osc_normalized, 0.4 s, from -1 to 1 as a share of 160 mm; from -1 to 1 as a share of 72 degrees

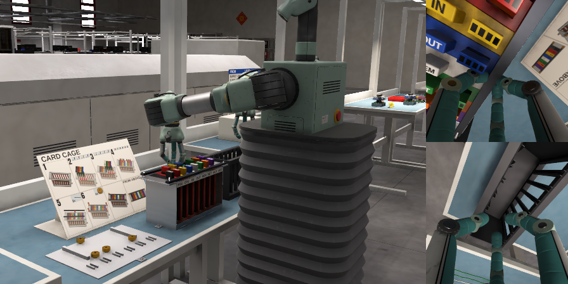R 466 -391 250, 1 1 -100, 100 -1 1, 30, tips 0 -23 147, 20 12 146, -20 11 147. L 540 27 188, -4 1 -100, 51 86 -1, 8, tips 0 7 146, 20 -11 146, -5 -2 146. Base. Camera -562 1376 627, 55 -81 -20, -83 -56 2

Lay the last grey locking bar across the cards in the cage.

[0.000, 0.000, 0.000, 0.000, 0.000, 0.000, 0.57, 0.000, 0.000, 0.000, 0.000, 0.000, 0.000, 0.000, 0.000, 0.000, 0.000, 0.000, 0.000, 0.000, 0.000, 0.000, 0.78, 0.000, 0.094, 0.038, 0.114, -0.066, 0.045, -0.111, -0.061, 0.060, 0.000, 0.000, 0.000]
